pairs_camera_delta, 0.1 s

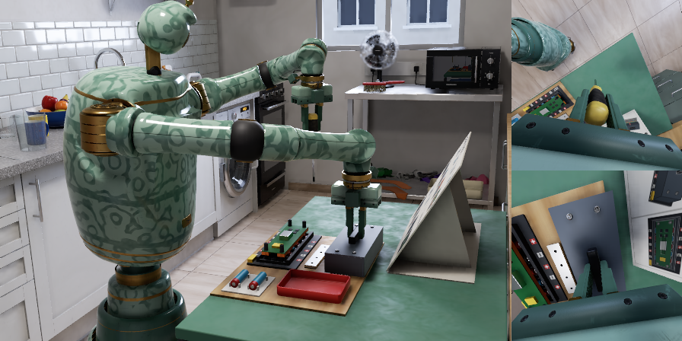R 242 150 1431, 3 97 24, 92 7 -38, 15. L 163 -127 1731, 2 96 29, 92 -13 37, 29. Base. Camera 568, -3 -97 -24

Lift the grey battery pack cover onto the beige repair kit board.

R: position x=+0 y=+4 z=+1 grip=-15 | L: position x=+0 y=+0 z=+0 grip=-10 | base forward=+0 left=+0 turn_left=+0.0
